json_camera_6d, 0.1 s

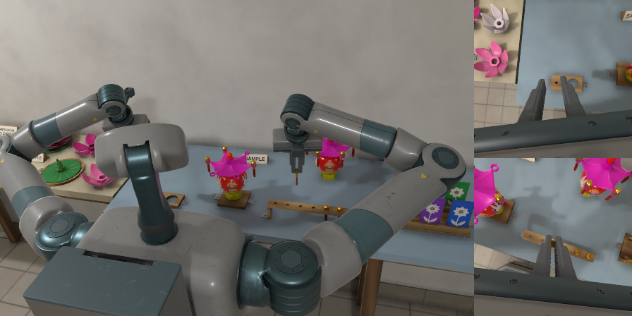R 176 28 1228, 11 54 83, 99 -2 -12, 8. L -313 -24 1354, 11 51 85, 99 -3 -11, 30. Base. Camera 928, -8 -83 -56
{"right": {"position": [0.176, 0.028, 1.228], "rotation": [0.049, -0.839, 0.542, 0.993, -0.018, -0.119], "gripper": 0.008}, "left": {"position": [-0.313, -0.024, 1.354], "rotation": [0.035, -0.858, 0.513, 0.993, -0.026, -0.111], "gripper": 0.030}, "base": [0.000, 0.000, 0.000]}

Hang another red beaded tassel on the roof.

{"right": {"position": [0.111, -0.007, 1.223], "rotation": [-0.039, -0.834, 0.550, 0.997, -0.072, -0.040], "gripper": 0.006}, "left": {"position": [-0.313, -0.024, 1.354], "rotation": [0.034, -0.857, 0.514, 0.993, -0.027, -0.112], "gripper": 0.030}, "base": [0.000, 0.000, 0.000]}
